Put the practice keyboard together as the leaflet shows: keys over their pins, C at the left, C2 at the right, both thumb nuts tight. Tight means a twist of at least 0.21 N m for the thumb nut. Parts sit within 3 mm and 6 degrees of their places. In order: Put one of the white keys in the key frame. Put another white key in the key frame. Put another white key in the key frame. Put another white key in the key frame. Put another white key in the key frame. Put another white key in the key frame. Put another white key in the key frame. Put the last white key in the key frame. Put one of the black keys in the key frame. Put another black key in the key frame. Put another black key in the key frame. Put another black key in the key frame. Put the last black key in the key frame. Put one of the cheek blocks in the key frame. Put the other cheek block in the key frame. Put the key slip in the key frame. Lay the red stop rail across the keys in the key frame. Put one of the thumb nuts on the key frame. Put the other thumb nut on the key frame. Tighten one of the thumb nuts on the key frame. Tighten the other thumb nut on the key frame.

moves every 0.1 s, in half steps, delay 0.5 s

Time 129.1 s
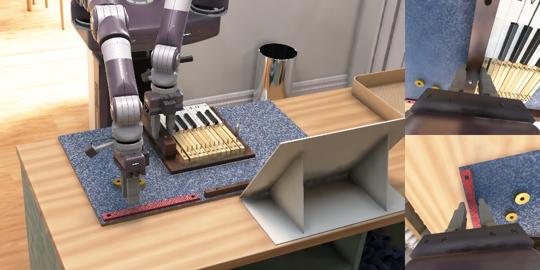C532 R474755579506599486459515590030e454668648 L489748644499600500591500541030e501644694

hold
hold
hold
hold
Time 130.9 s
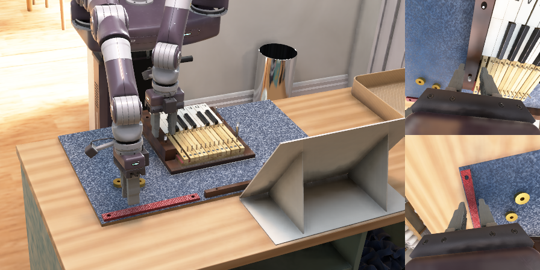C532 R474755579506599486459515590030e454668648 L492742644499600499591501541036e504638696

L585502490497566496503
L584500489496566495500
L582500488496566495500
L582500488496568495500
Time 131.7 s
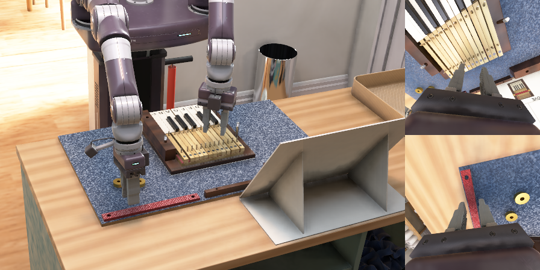C532 R474755579506599486459515590030e454668648 L532739637501600496591498458036e525639694

L602506485497544494500
L596516484497526496500
L583526486
L556528490
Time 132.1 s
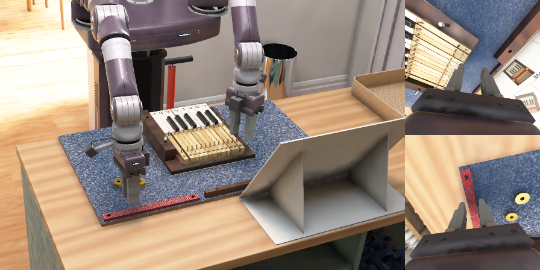C532 R474755579506599486459515590030e454668648 L551739634501600495559495420039e536644693

L528526495
L510520499
L500512500
L500504500
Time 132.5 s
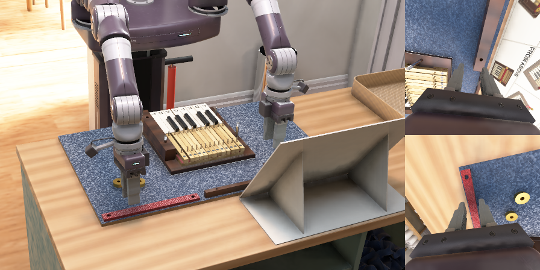C532 R474755579506599486459515590030e454668648 L569742631502600493541493409039e547655692

hold
hold
L498498504
L498500504
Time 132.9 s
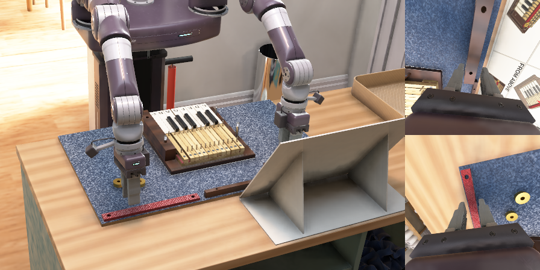C532 R474755579506599486459515590030e454668648 L575747629502600493541493409039e549661691

L498512504
L498524504
L498528504
L498526504
L499518502
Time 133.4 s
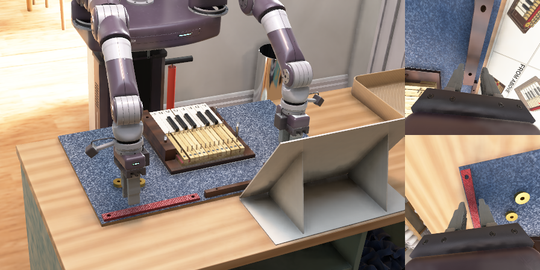C532 R474755579506599486459515590030e454668648 L575748629502600493541492409039e549661691

L499512502
L499506502
hold
hold
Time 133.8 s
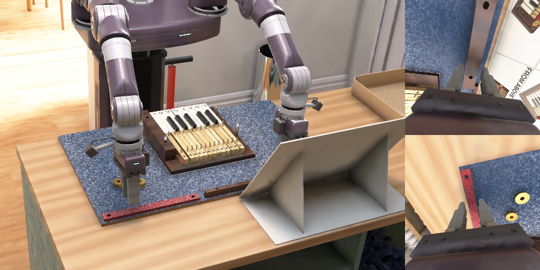C532 R474755579506599486459515590030e454668648 L575753629502600493541493409039e549666691

L500498504500500500461
hold
hold
hold
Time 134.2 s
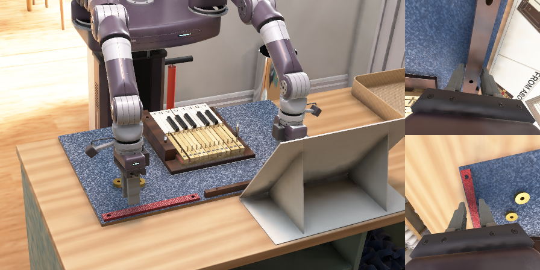C532 R474755579506599486459515590030e454668648 L575756629502600493541492409039e549668691

hold
hold
hold
hold
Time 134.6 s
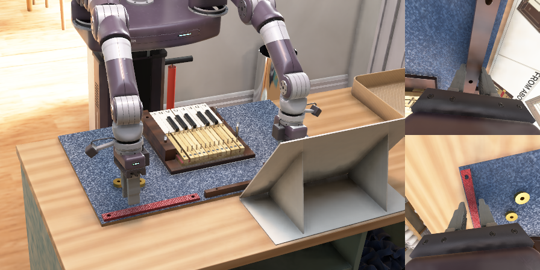C532 R474755579506599486459515590030e454668648 L575756629502600493541493409031e549668691

L498498504
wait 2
L496478507
L495454509
L496424511
L493406517
L477408533502488501500
L460426547504472502500
L455456553504454502500
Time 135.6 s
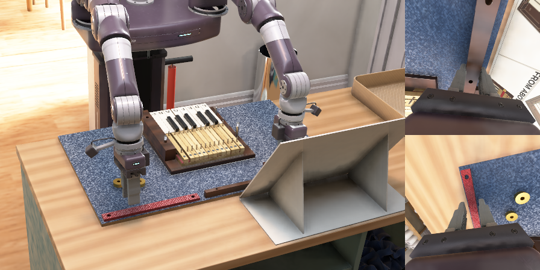C532 R474755579506599486459515590030e454668648 L575753629502600493541492409031e549663691

L455482553504442502500
L458494547505434503500
L462498543505432503500
L463498541504434502500
